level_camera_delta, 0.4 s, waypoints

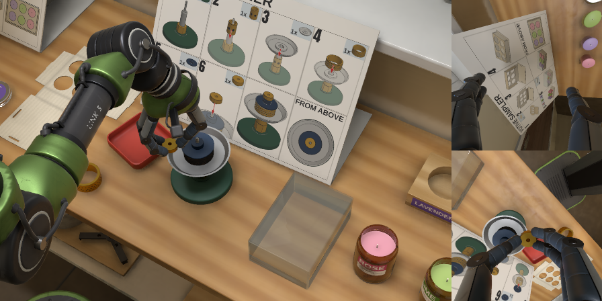R -135 992 761, -10 99 -4, -96 -10 -25, 14, tips 0 -16 143, 12 15 145, -12 15 145. L -546 874 1200, 8 89 44, -79 33 -52, 126, tips 0 75 145, 12 -74 147, -12 -74 147. Base. Camera 1154, -4 80 60, 100 4 0

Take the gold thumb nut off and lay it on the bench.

R464540481499578500486t500521490i500482492m500483492 L500500500500500500500i500500500m500500500 B500500500
